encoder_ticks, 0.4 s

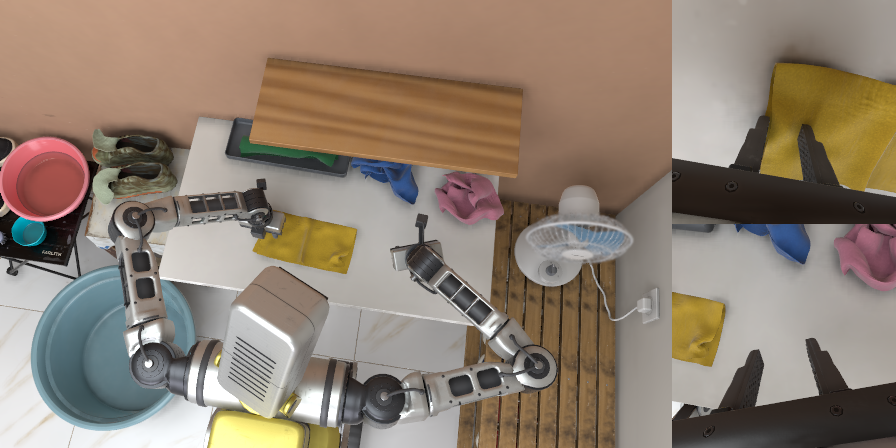R joints 83 73 -86 128 -110 69 38, 427 -249 922, 43 13 -90, 34 -94 3, 46. L joints 95 29 -120 93 -86 60 57, 455 126 794, 0 -3 -100, -8 -100 3, 32. Torso joints 371. Base. Camera -19 -168 2320, 32 7 -94, 16 -99 -2
2991,2874,1073,3500,793,2832,2481,46,3126,2373,679,3104,1071,2732,2699,32,371,0,0,2048

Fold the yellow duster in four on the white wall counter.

2992,2873,1073,3499,794,2832,2481,46,3120,2365,681,3098,1075,2729,2701,26,371,0,0,2048
